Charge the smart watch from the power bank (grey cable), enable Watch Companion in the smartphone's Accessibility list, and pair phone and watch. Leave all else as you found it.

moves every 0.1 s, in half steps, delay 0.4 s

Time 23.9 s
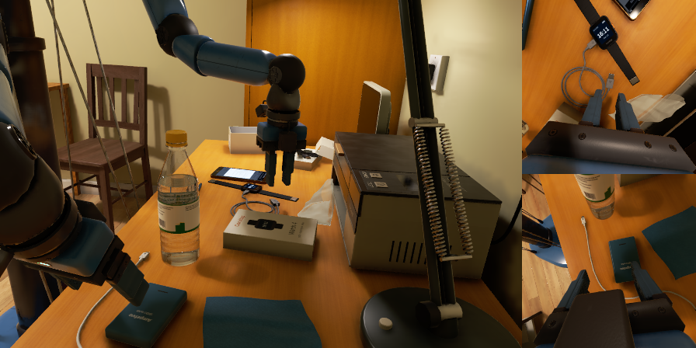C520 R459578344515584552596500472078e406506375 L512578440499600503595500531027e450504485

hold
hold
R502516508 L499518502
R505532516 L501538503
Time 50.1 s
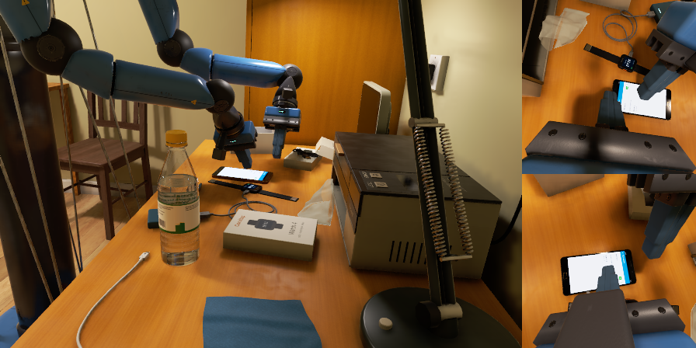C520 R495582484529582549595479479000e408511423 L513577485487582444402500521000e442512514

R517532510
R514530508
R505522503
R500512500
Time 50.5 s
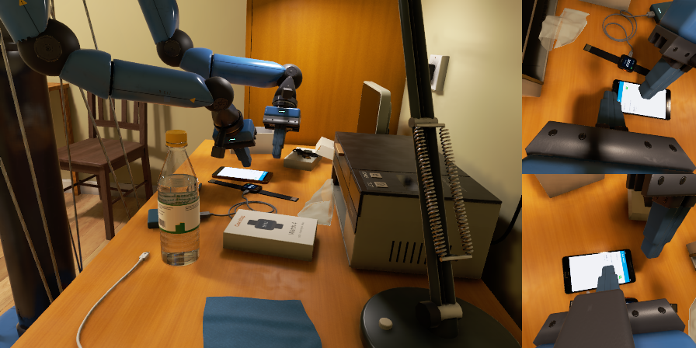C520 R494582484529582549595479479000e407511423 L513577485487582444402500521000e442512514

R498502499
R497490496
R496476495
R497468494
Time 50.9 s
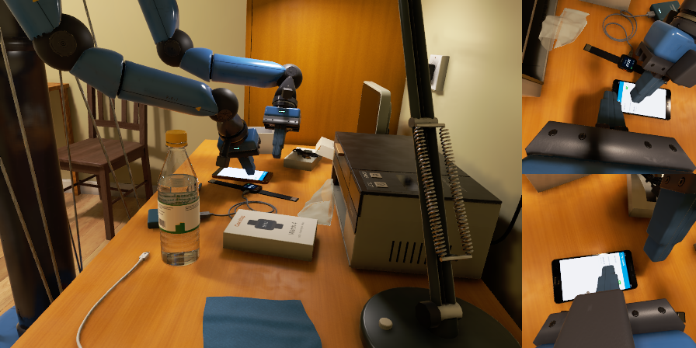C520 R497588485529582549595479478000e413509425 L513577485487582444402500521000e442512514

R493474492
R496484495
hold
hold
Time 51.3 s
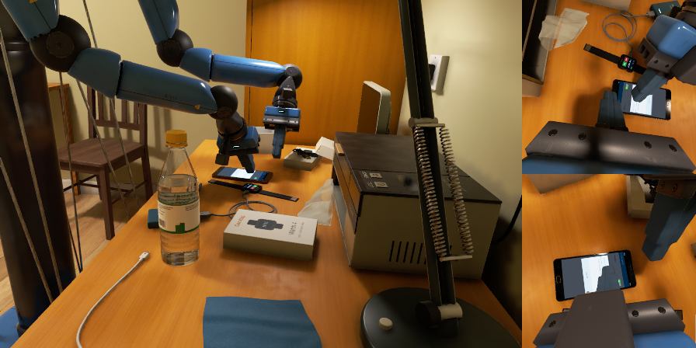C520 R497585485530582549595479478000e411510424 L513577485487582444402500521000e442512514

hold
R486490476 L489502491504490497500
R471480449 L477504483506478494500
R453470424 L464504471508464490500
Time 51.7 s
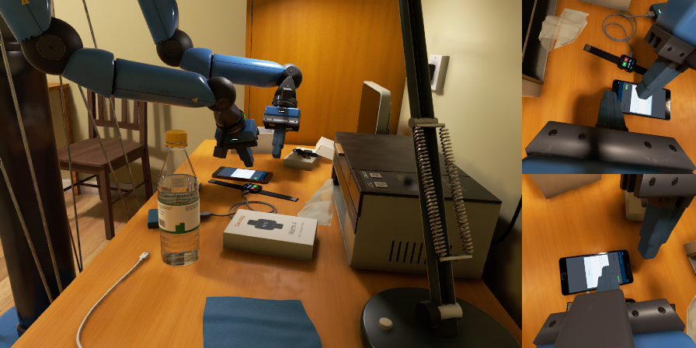C520 R496581484530582549595479478000e409511423 L513577485487582444402500521000e442512514

R442462406 L454504463510454487500
R438460401 L447506459509448484500
R441462405 L446506461506446485500
R455472425 L451504464502448485500
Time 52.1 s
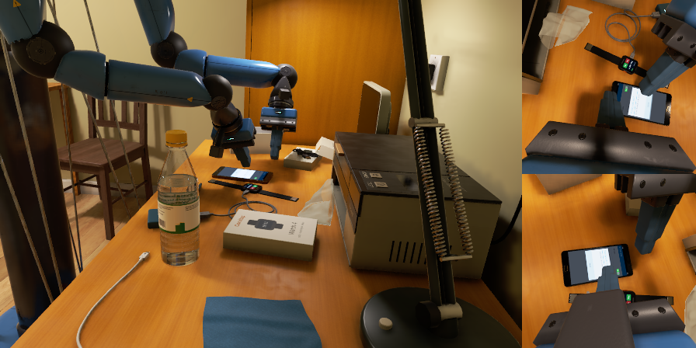C520 R493580478529582549595479478000e403513420 L511578484493583445401501513000e436514513

R471482449 L457504467500454484500
R487490474 L468502475499464486500
L479502484497476489500
L489502491497488496500
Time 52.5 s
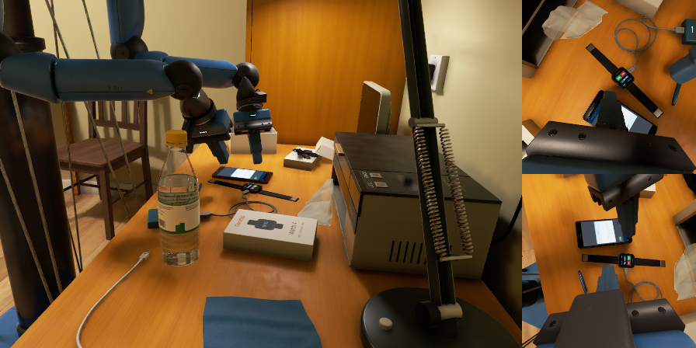C520 R480571457530582549595478478000e385516411 L500579475522586454404512476000e409516513

L497500498498496499500
R500500500 L500500500
hold
L504502497
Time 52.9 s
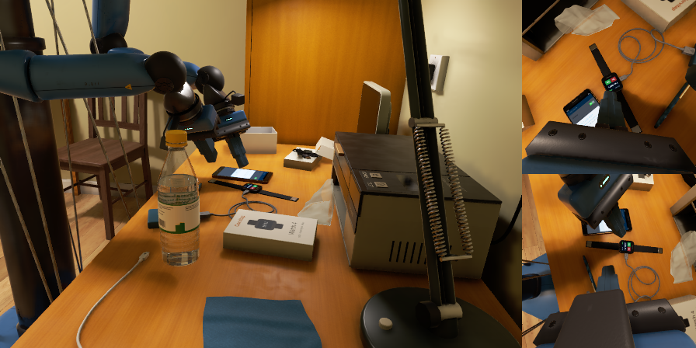C520 R476568450530582549595478478000e379516410 L492579469543582463416521451000e395514521

L522514485
L543524472
L551526466
L546526471
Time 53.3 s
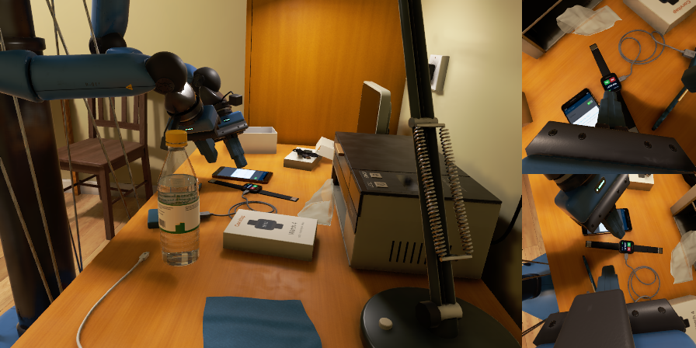C520 R476568450530582549595479478000e379516410 L492579469544582463417521449000e394514521

L526524482
L507518495
L497510501
L496504503
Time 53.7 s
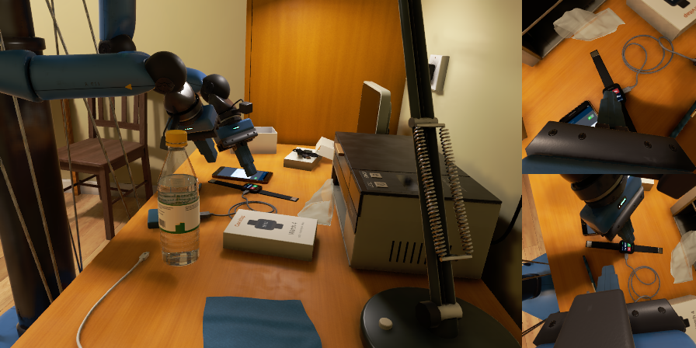C520 R476568450530582549595479478000e379516410 L499584464544582463417521449000e403516518

L495492504
L493478505
L495468504
L493472505
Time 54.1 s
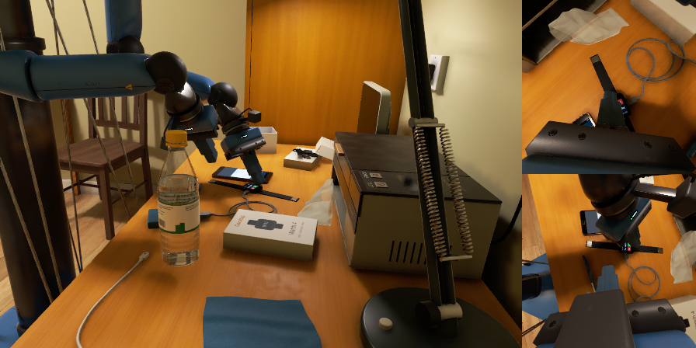C520 R476568450530582549595479478000e379516410 L503587461544582463417522449000e408516516

L495482504
hold
L500500500
hold
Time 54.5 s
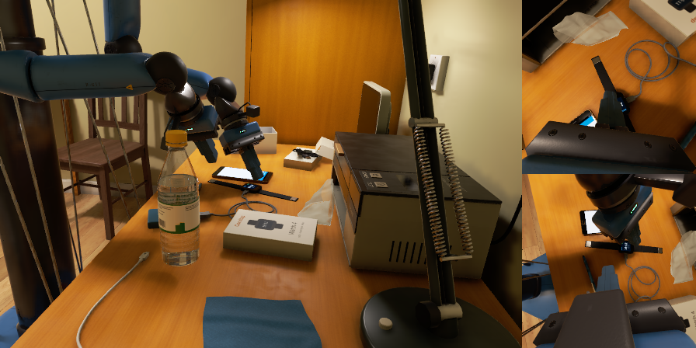C520 R476569450530582549595479478000e379516410 L502583462544582463417521449000e406516517

R495500497500500500540 L497498501500500500540
R470492488500500500540 L484484507500500500540
R445484479500500500540 L471468516500500500540
R436482476500500500540 L457452524500500500540
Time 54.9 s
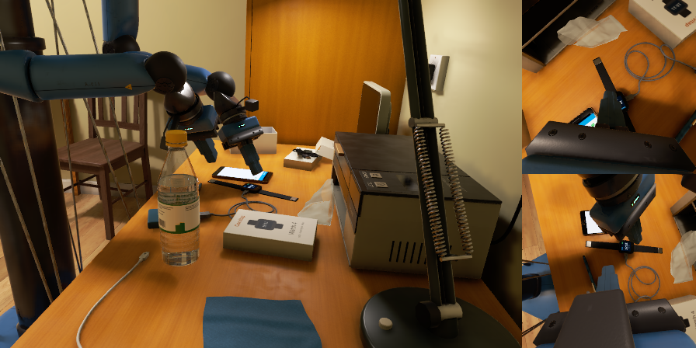C520 R476568450530582549595479478000e379516410 L501581463544582463417521449000e405516517

R441484479500500500540 L448444528500500500540
R466492488500500500540 L456452526500500500540
R490498497500500500540 L470466517500500500540
R502500501500500500538 L486484508500500500536
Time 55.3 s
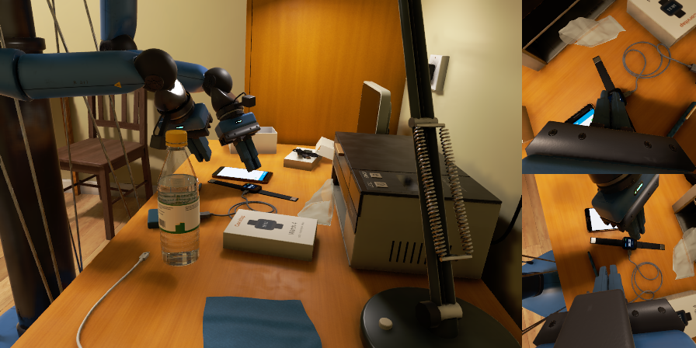C520 R470567448530582549595479478013e373516409 L498578464544582463417521449014e401515519

L499496502
hold
hold
hold
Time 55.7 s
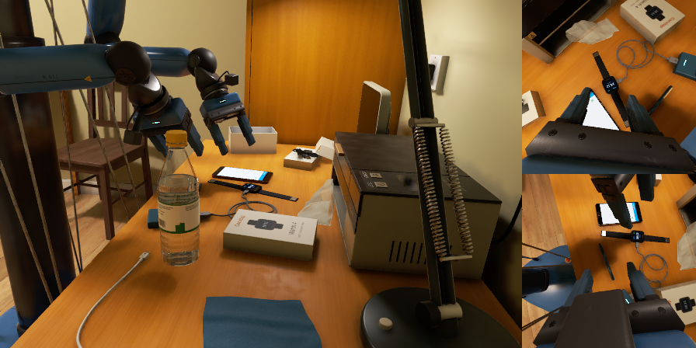C520 R461565445530582549595478478071e365515409 L489567470544582463417521449072e390512523

hold
hold
hold
hold
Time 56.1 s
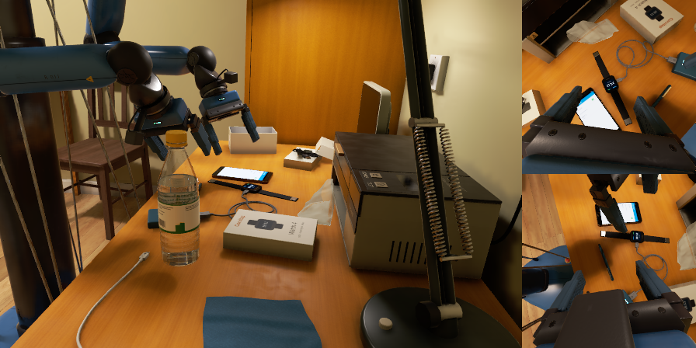C520 R462565445530582549595478478094e365515409 L489567470544582463417521449094e390512523

hold
hold
hold
hold
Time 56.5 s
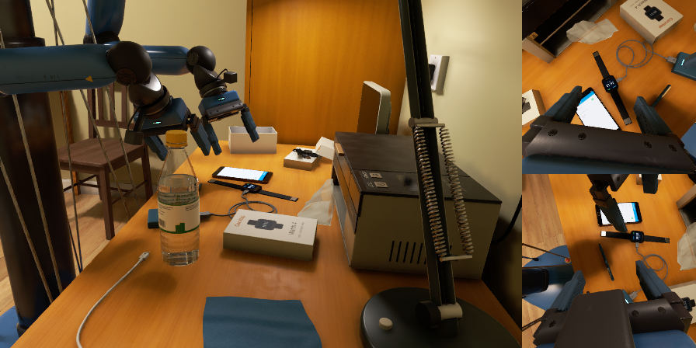C520 R462565445530582549595478478094e365515409 L488567470544582463417521449094e390512523

hold
hold
hold
hold
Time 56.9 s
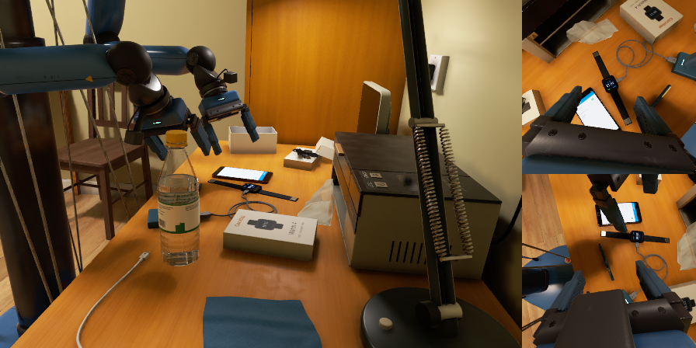C520 R462565445530582549595478478094e365515409 L488567470544582463417521449094e390512523

hold
hold
hold
hold
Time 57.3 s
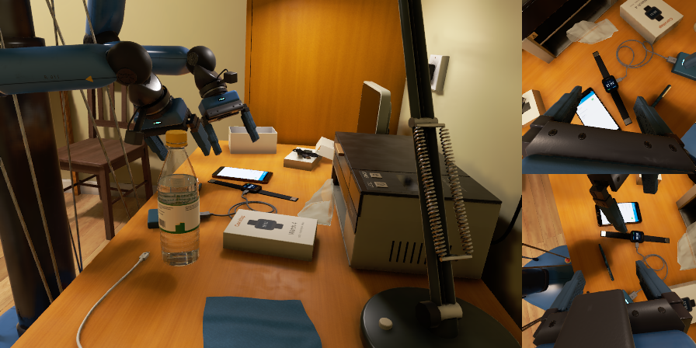C520 R462565445530582549595478478094e365515409 L489567470544582463417521449094e390512523

done
